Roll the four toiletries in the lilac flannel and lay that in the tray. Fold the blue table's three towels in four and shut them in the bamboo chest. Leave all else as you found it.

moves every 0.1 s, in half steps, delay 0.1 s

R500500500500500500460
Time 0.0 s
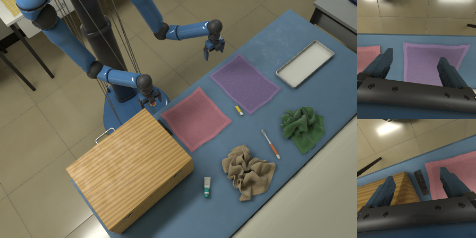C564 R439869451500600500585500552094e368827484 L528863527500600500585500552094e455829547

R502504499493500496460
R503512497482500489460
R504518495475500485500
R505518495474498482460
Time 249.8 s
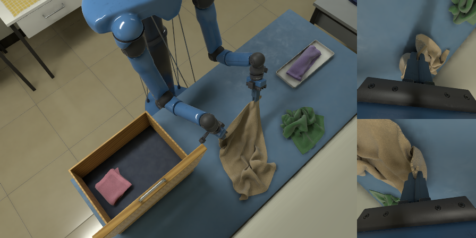C564 R535876403538592501429528565005e458854452 L581861448506586450562457434005e533857525

R479418480482516483500 L504412464486504482500
R483416481482516483500 L507404469482502483500
R491416481483510485500 L508402471480500482500
R499416481483504485500 L508402471480500484500
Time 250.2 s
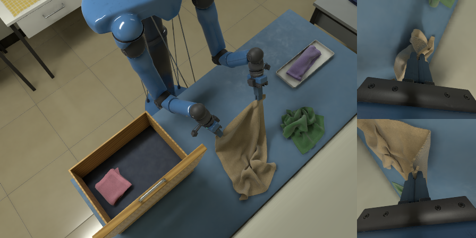C564 R530858399548586483442546567005e456855453 L581842440515580442552443436005e537853517

R502416478483500485500 L506402471480500484500
R504416478483500485500 L506402472480500482500
R503416480483500487500 L506408479481500484500
R501414480483500487500 L506412485483500487500
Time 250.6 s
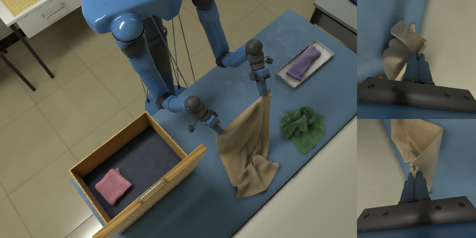C564 R530839395557577472449560562005e459853448 L583820434525568431544428446005e542848508

R501414480483500485500 L506414487485500487500
R503414480483500485500 L508414488485500487500
R505404481481500484500 L508416488485500487500
R507392481481500484500 L506414487485500487500
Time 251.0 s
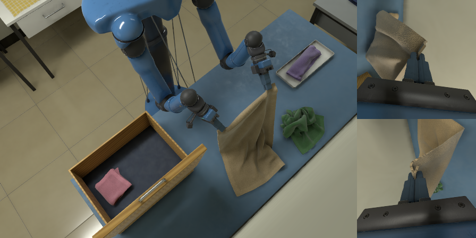C564 R531820390564567463456572553005e464849442 L584801430530557423537419455005e548842500

R507386481481500484500 L506414487485500487500
R507386483481500484500 L507416490485500487500
R507386483481500484500 L507416491487500488500
R507388483481500484500 L504414493487500488500
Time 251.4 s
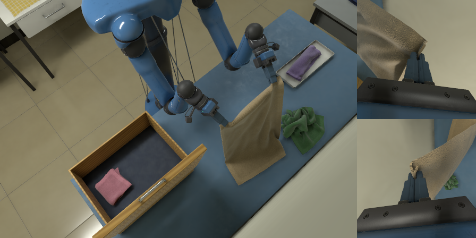C564 R533796386571554455464583543005e472839432 L585783427535545418530411464004e553833493

R506398487483500485500 L504414495486500490500
R505412491485500487500 L503416497488500490500
R504416495487500488500 L505416497488500490500
R504416495489500489500 L505422495488498490500
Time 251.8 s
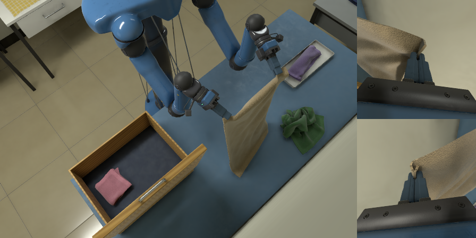C564 R534774383576540449473591532005e479828424 L586764426538535414523407472004e558823486

R504416495488500490500 L502452499491498493500
R503422497488500490500
R502452499
L500500500
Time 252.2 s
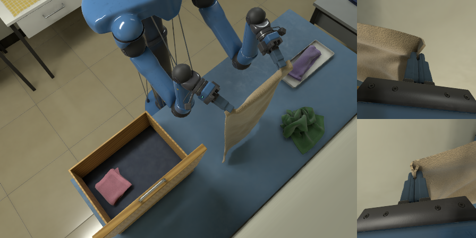C564 R535756382579530446480595524005e484817418 L587753425540528413519404478004e560816482

hold
R500500500499502498500
hold
hold
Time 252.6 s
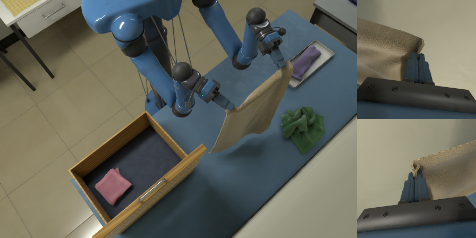C564 R535754381579529446481595523005e484816418 L587754425540528413519404478004e560817482

hold
hold
L499498502
R498498501
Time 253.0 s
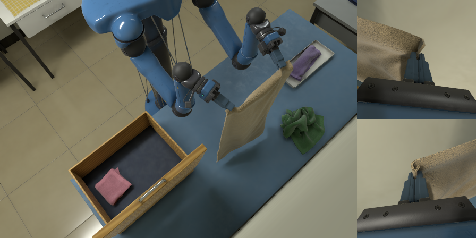C564 R535754382579528445481596523005e484817418 L587754425540528413519404478004e560817482

hold
L499498502
hold
hold
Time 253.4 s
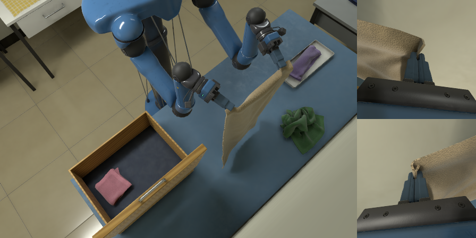C564 R535754382579528445481596523005e484817418 L587753425540528413519404478004e560816482

hold
hold
hold
hold
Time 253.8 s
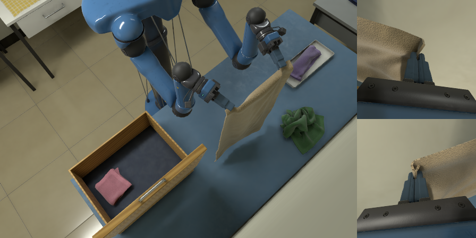C564 R535754382579528445481596523005e484817418 L587753425540528413519404478004e560816482

hold
hold
hold
hold
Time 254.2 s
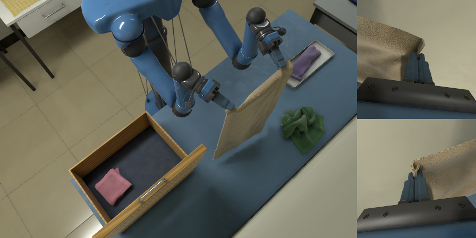C564 R535754382579528445481596523005e484817418 L587753425540528413519404478004e560816482

hold
hold
hold
hold
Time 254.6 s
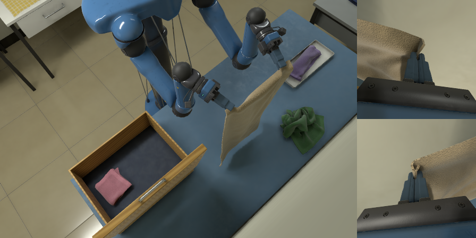C564 R535754382579528445481596523005e484817418 L587753425540528413519404478004e560816482

hold
hold
hold
hold
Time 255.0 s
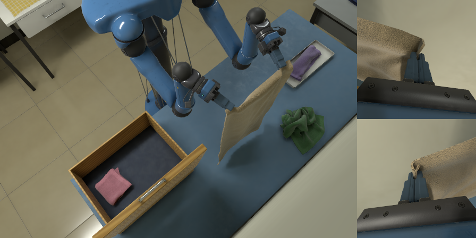C564 R535754382579528445481596523005e484817418 L587753425540528413519404478004e560816482

hold
hold
hold
hold
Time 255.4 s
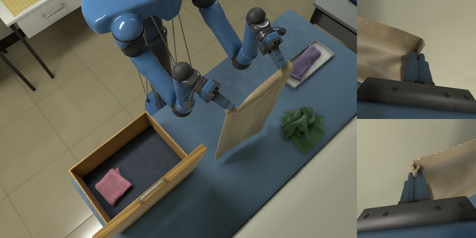C564 R535754382579528445481596523005e484817418 L587753425540528413519404478004e560816482

hold
hold
hold
hold
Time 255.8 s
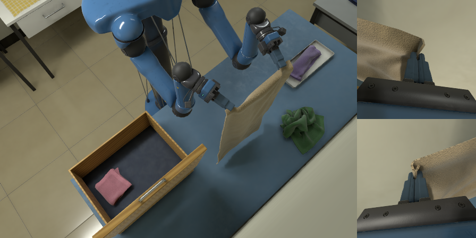C564 R535754382579528445481596523005e484817418 L587753425540528413519404478004e560816482

hold
hold
hold
hold
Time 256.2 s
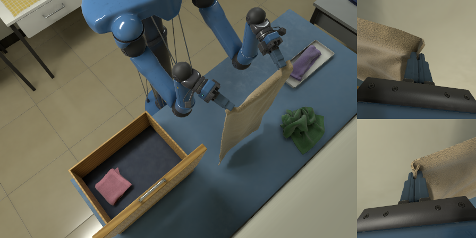C564 R535754382579528445481596523005e484817418 L587753425540528413519404478004e560816482

hold
hold
hold
hold
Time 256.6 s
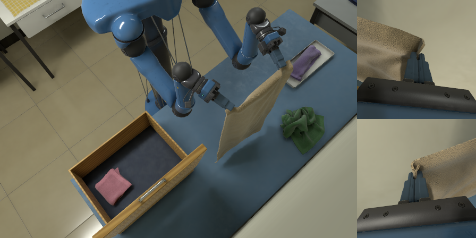C564 R535754382579528445481596523005e484817418 L587753425540528413519404478004e560816482

hold
hold
hold
hold
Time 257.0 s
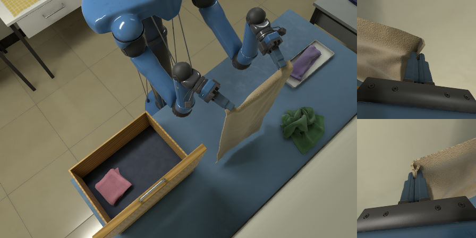C564 R535754382579528445481596523005e484817418 L587753425540528413519404478004e560816482

hold
hold
hold
hold
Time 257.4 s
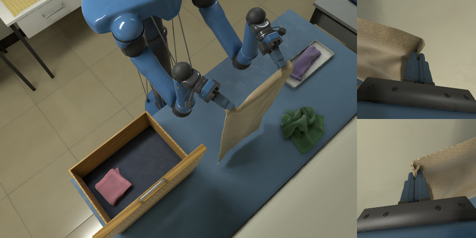C564 R535754382579528445481596523005e484817418 L587753425540528413519404478004e560816482

hold
hold
hold
hold
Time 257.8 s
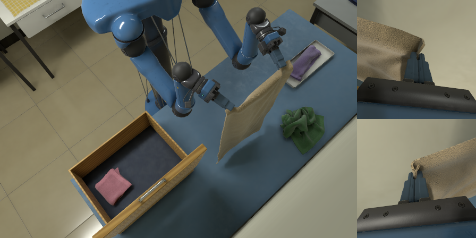C564 R535754382579528445481596523005e484817418 L587753425540528413519404478004e560816482

hold
hold
hold
hold
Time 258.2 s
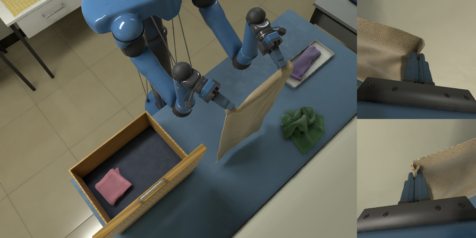C564 R535754382579528445481596523005e484817418 L587753425540528413519404478004e560816482

hold
hold
hold
hold
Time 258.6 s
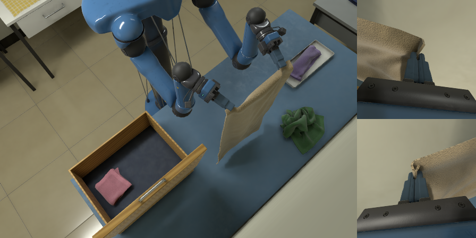C564 R535754382579528445481596523005e484817418 L587753425540528413519404478004e560816482

B498501500
B491503500
B478507500
B464512499
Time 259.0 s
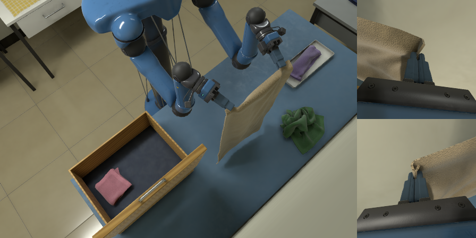C564 R535754383579529446481595523005e484817420 L587754427540529413519405477004e559816484

B453516499
B446518499
R494492515498500499500 B443519499
B446518499
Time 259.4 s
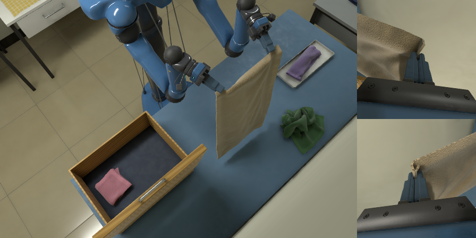C564 R525753405579528445482596523005e476817438 L577753449539528412519404478004e552816502

B453516499
B462513499
B473509499
B487504499
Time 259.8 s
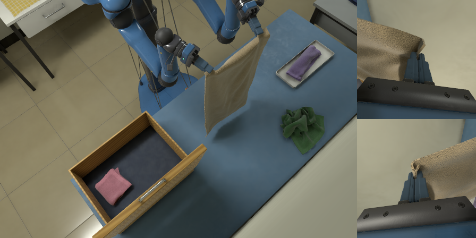C564 R517753425579528445482596523005e467817460 L569753469539528412519404478004e543816523

hold
hold
hold
hold
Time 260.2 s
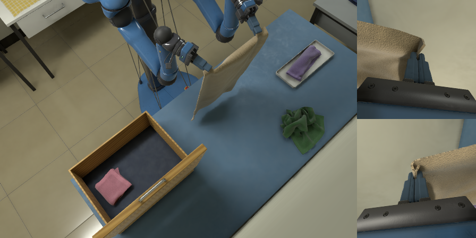C564 R516754425578529445481596523005e466817463 L569754468539528412519404477004e542816526

hold
hold
hold
hold
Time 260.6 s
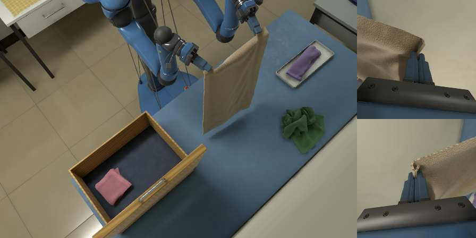C564 R516753426579528445481596523005e466817462 L569753470539528412519404478004e542816526

hold
hold
hold
hold
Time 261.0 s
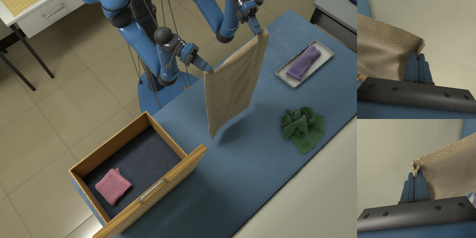C564 R516754425579529445481596523005e466817463 L569754469539528412519404478004e542816526

hold
R503500497500500500500 L503500497500500500500
R524512471503500503500 L524512471503500503500
R547522444509500507500 L548524445509500507500
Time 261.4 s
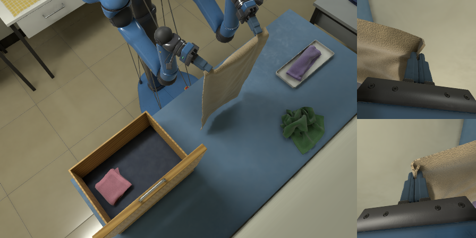C564 R517754425578529445481595523005e466817463 L569754468539529412519405477004e542816526

R556530432510500509500 L557530435510500509500
R556532432510498509500 L557532435510500507500
R550532439509498507500 L551532442509500507500
R544532446509500507500 L544532448509498507500
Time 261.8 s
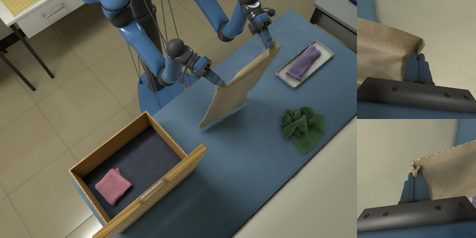C564 R529761410577538449474592530005e466814461 L582761454537538415525408469004e544814526

R538532452509502507500 L538532454509498507500
R534532460507502506500 L534532460507500506500
R527532470505500505500 L527532468505500505500
R518532478505500504500 L518532478505500505500
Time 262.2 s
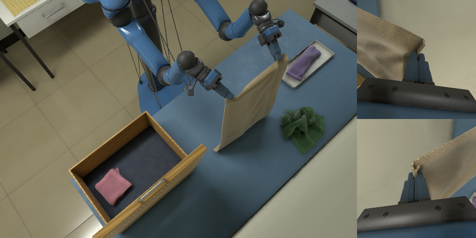C564 R537768400574545451470588536005e467811459 L590768444535545418530411464004e545811525

R510530488503500503500 L509532490505500504500
R501530498503500503500 L500530500503500503500
R492532508503500503500 L492532508503500503500
R487534515503500503500 L487534515503500503500
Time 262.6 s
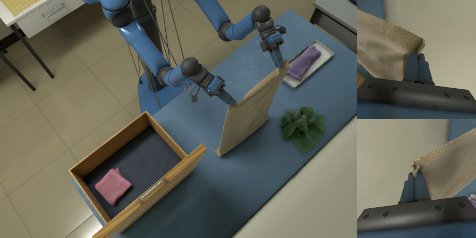C564 R539776398574548452468587538005e466812460 L592776442534548419532413462004e545812525

R484536520505500504500 L484538520505500504500
R481540524505500504500 L481538524505500504500
R476542527503500505500 L476540527505500504500
R473540530503500505500 L473540530503500503500
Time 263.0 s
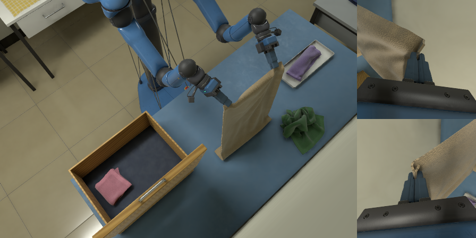C564 R535784402572551454466585541005e464819463 L588784446533551421534415459004e542819528

R473540532505500504500 L473540532503500503500
R472540534 L473540532505500504500
R472542534503500503500 L473542532505500504500
R473542532505500505500 L472542534503500503500
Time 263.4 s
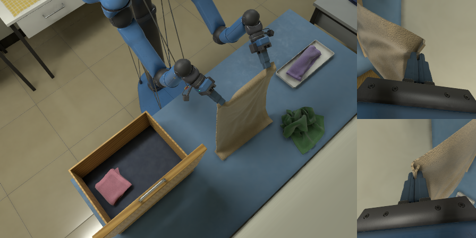C564 R529793409571554455465583543005e460828468 L582793453532554422536417457004e538828533

R472542534 L472542534503500503500
R471544536503500503500 L470544535505500505500
R469546537505500504500 L467548538505500505500
R466548540507500506500 L466550540507502506500
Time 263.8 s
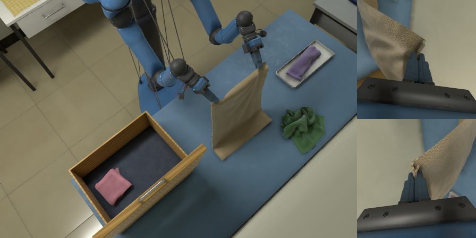C564 R523803417570557456463581545005e455836474 L576803461530557424538419455004e533836539

R464552542507500506500 L464550542507502506500
R463552544507500506500 L464552542507500506500
R463554544507500506500 L463554544507500504500
R463554544507500506500 L463552544507500504500
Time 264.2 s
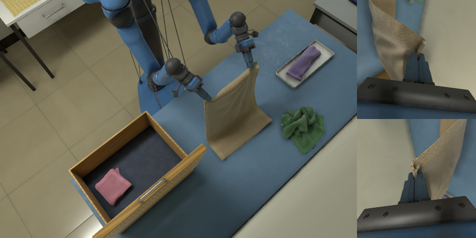C564 R516815426567561459459577549005e448845481 L568815470528561426541423451004e527845547

R463552544507500506500 L463552544507500506500
R463550544507500506500 L463552544507500506500
R463550544507500506500 L463552544509500507500
R464550542507500506500 L463550544509500507500
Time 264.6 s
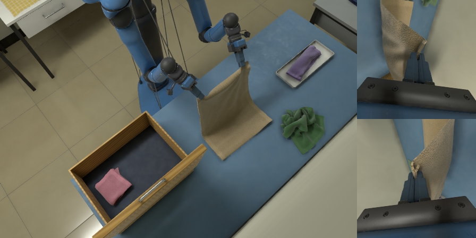C564 R507826436565566462457573552005e440852491 L560826480526566429544427448004e519852557

R464548542507500506500 L464548542507500506500
R463548544507500506500 L464546542507500506500
R463548544507500506500 L463546544507500506500
R463548544507500506500 L463548544507500506500
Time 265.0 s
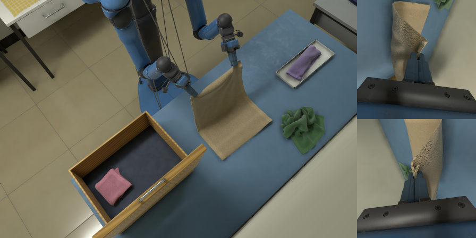C564 R500837445562570465454569556005e431858501 L552837489523570433547431444004e511858568

R463546544507498506500 L463548544507500506500
R466542540507498504500 L466544540507500506500
R479526523505500504500 L479526525
R492510506
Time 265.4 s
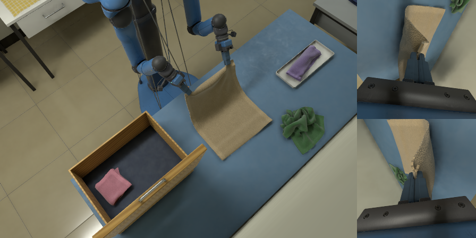C564 R492847454560574469451565559005e420861513 L545847498520574436549436441004e502861580

R500502500
L502502499
hold
hold
